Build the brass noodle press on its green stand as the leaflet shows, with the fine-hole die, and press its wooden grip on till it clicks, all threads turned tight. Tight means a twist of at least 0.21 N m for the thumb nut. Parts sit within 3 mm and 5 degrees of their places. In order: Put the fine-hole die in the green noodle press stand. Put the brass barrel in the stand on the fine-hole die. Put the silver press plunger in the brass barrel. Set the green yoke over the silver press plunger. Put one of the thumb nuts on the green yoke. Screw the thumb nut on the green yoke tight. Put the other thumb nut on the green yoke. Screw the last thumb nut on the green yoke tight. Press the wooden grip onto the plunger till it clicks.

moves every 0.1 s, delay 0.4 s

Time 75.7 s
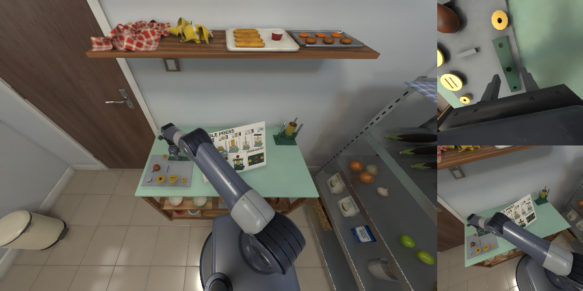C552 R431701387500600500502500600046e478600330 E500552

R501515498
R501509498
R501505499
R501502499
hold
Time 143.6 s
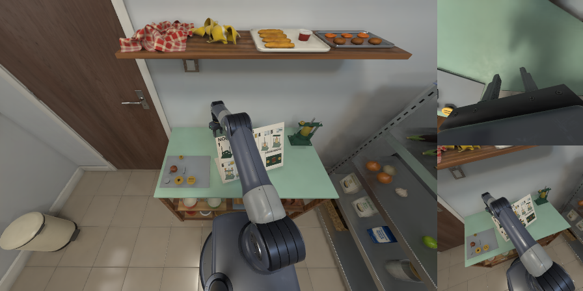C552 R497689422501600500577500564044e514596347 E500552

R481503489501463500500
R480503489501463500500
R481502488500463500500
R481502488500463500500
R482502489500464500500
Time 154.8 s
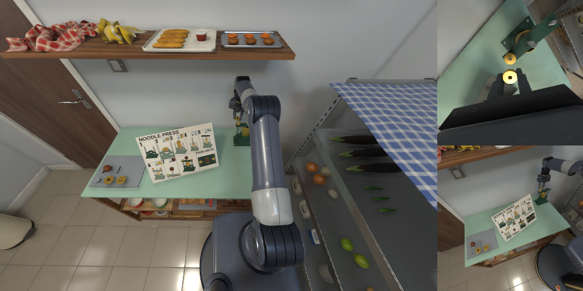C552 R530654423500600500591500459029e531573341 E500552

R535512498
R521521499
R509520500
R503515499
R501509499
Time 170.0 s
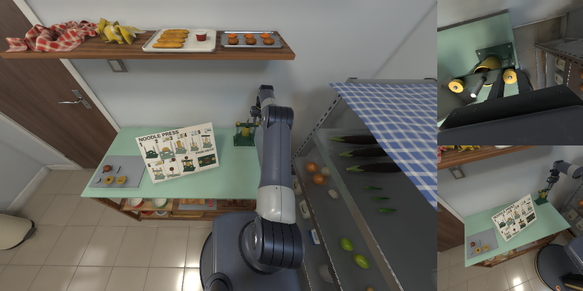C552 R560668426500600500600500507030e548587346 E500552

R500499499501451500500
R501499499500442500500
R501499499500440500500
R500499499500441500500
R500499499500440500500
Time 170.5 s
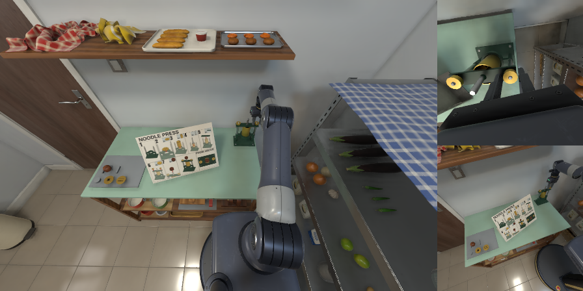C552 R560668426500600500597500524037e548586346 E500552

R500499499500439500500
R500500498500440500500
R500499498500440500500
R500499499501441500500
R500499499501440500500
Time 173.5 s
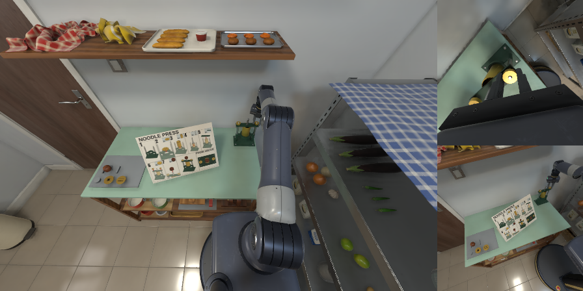C552 R560668426500600500585500448029e548586346 E500552

R501499499500559500500
R501499499500561501500
R500499499500560501500
R500499499500560500500
R500499498500559500500
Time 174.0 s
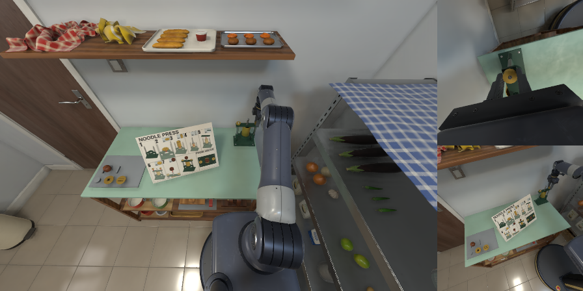C552 R560668426500600500492500400029e548586346 E500552

R500499498500560501500
R500499498500560501500
R500499498500561501500
R500499498500560501500
R500499498500561501500
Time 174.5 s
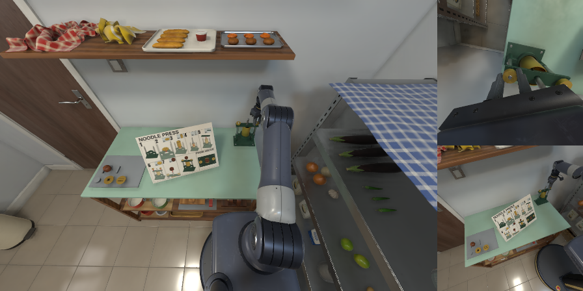C552 R560668426501600500407501464029e547586346 E500552

R500499498500560501500
R500499498500559501500
R500499499500560501500
R500499499501561501500
R500499499501560501500
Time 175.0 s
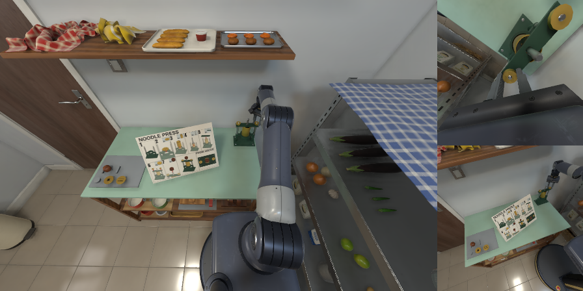C552 R561668426501600500428501570029e547587346 E500552

R500499499501560501500
R500499499500560500500
R500499499500561500500
R500499499500561500500
R500499499500555500500
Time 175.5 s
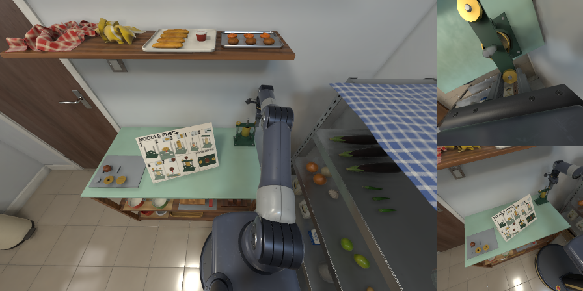C552 R561668426500600499531501595029e548587346 E500552

R500499499500533500500
R500499499500511500500
hold
hold
R500499499500500500510
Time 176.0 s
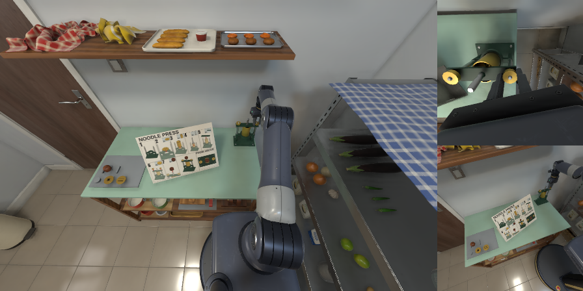C552 R560668426500600500599500516029e548587346 E500552

R500499499500500500508
hold
hold
R500499499500495500500
R500499499500475500500
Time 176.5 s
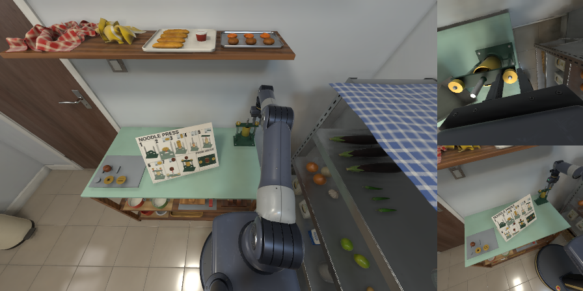C552 R560668426500600500600500506036e548587346 E500552

R500500499500455500500
R500500499500447500500
R500499499500445500500
R500499499501446500500
R501499499501446500500
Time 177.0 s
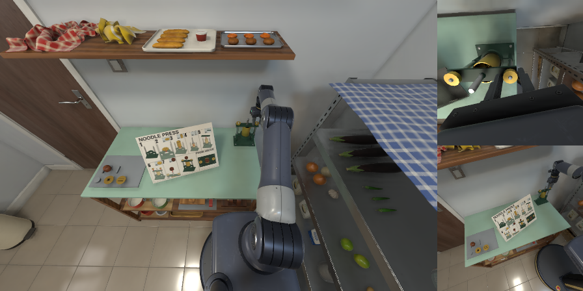C552 R560668426500600500595500531037e548587346 E500552

R501499499500446500500
R500499499500445500500
R500499499500446500500
R500499498500446500500
R500499499500445500500
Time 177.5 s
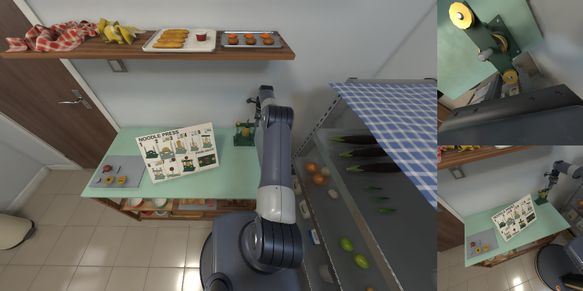C552 R560668426500600500522500597037e548586346 E500552

R500499499500445500500
R501499499500446499500
R501500499500450499463
R500499499500469500500
hold
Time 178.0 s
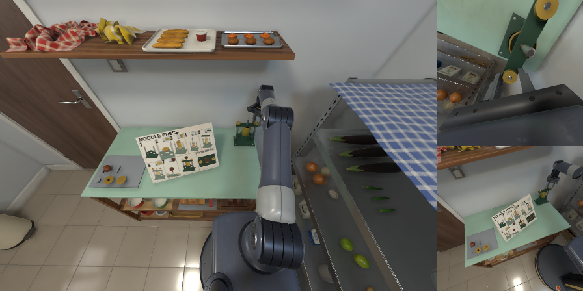C552 R560668426500600500429500570037e548587346 E500552

hold
R500499498500504500500
R500499498500519500500
R500499498500534501500
R500499498500541501500
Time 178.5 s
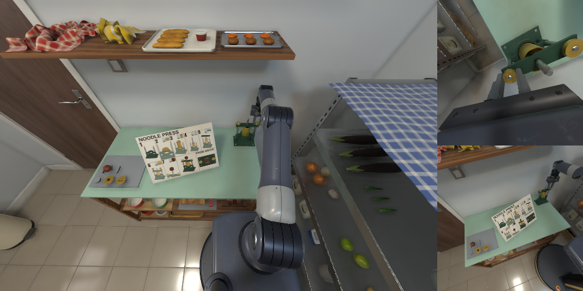C552 R560668426500600500402501520027e548587346 E500552

R500499499500541501500
R500499499500541501500
R500499499500540501500
R500499499500533500500
R500499499500525500500
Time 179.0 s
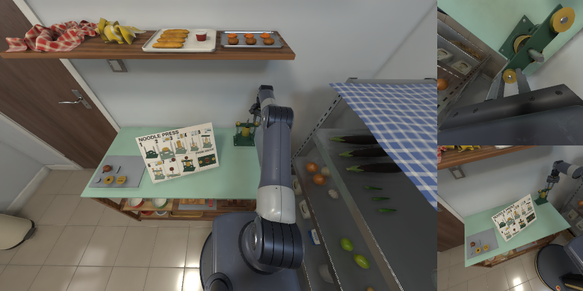C552 R560668426500600500423501564027e548587346 E500552

R500499499501522501500
R500499499501522500500
R500499499500521500500
R500499499500521500500
R500499499500521500500
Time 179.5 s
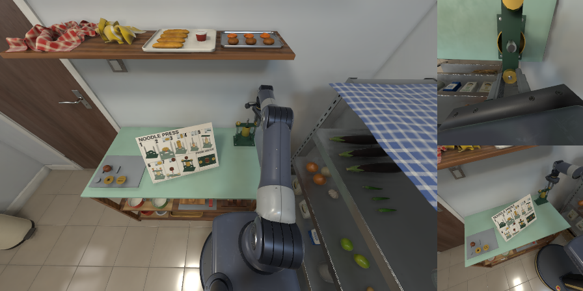C552 R560668426500600499473501596027e548587346 E500552

R500499499500521500500
R500499499500522500500
R500499499500522500500
R500499499500522500500
R500499499500520500500
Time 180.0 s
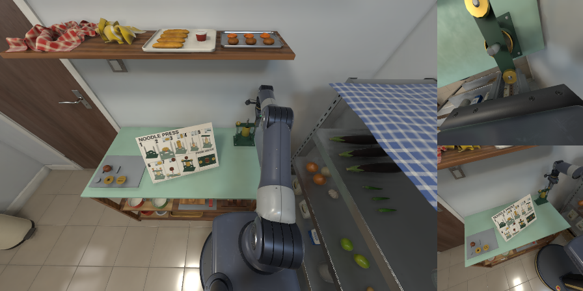C552 R560668426500600499513501599027e548587346 E500552

R500499499500515500500
R500499499500499500500
hold
hold
hold
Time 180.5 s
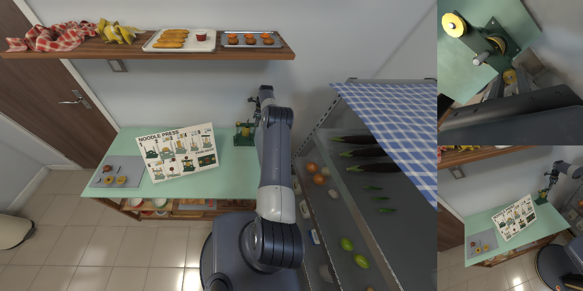C552 R560668426500600499549500587027e548587346 E500552

hold
R500499499500499500512
hold
hold
hold
hold
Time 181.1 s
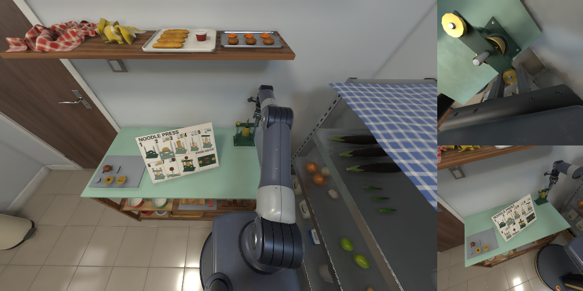C552 R560668426500600499547500588027e548587346 E500552

R500492499
R500481499
R495469497
R488463494500500500517
R474469488500500500500
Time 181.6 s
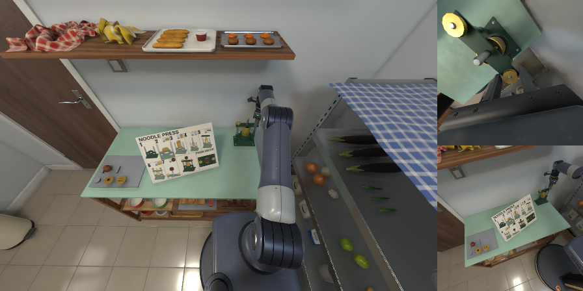C552 R560668426500600499546501589039e548587346 E500552

R461480484
R454488481
R454490481
R454490480
R454490480
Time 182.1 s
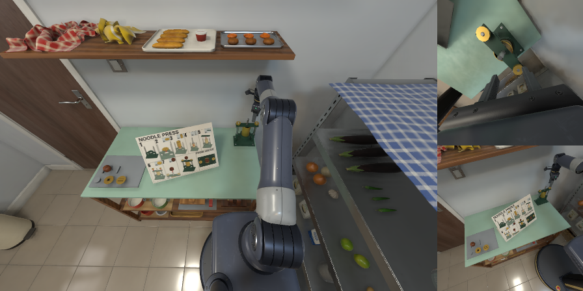C552 R552653423500600500546500589056e544577342 E500552

R454490481
R453490481
R454491481
R454490480
R455490480
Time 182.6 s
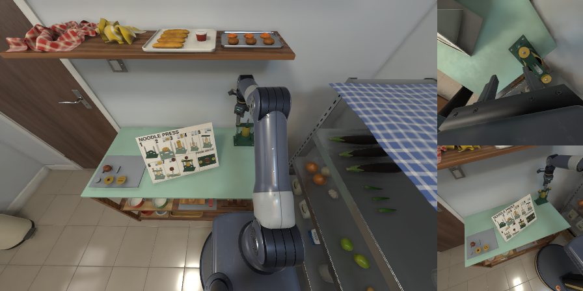C552 R527648413501600500546500589056e532563334 E500552

R455490481
R460491483
R467493485
R476494489
R484496492
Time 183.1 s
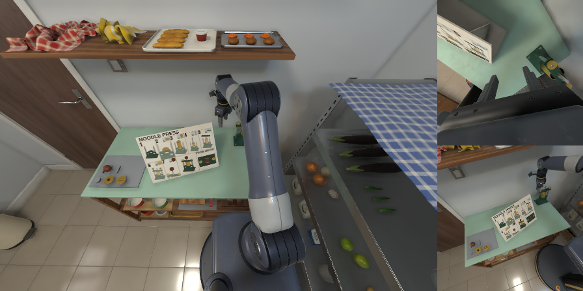C552 R502643404501600500546500589056e520555327 E500552

R490497495
R494498497
R497498498
R500499498
hold
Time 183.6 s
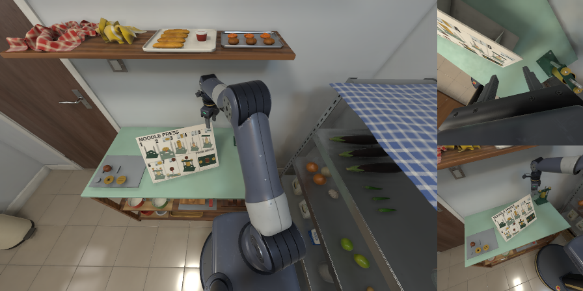C552 R487641398501600500546500589056e513553323 E500552

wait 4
R502499499
hold
R502499499
hold
hold
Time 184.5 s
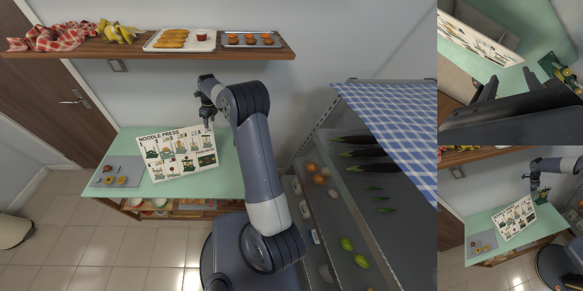C552 R485640398501600499546500589056e512553323 E500552

B500501500
B500507500
B499516500
B499527500
B499537499
B499546499
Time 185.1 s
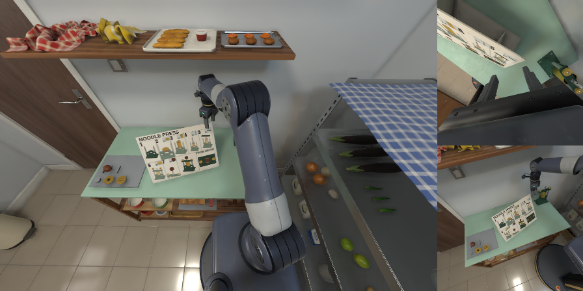C552 R486640398500600499546500589056e512553323 E500552

B499552499
B498559500
B498564500
B498566499
B498568499
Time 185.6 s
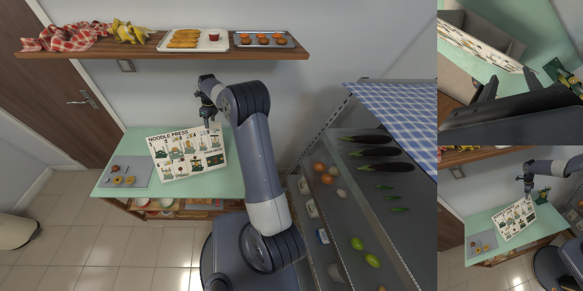C552 R486640398500600499546500589056e512553322 E500552

B498567499
B498566499
B498562499
B499556500
B499549500
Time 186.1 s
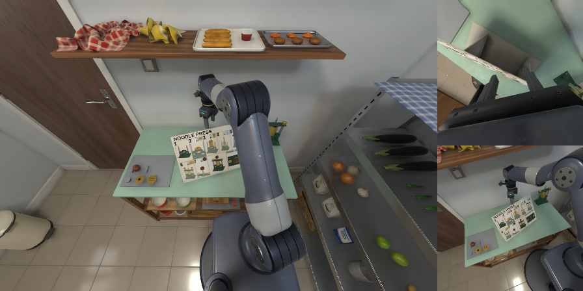C552 R486640398501600499546500589056e513553322 E500552

B499542500
B499532499
B499523499
B499512500
hold
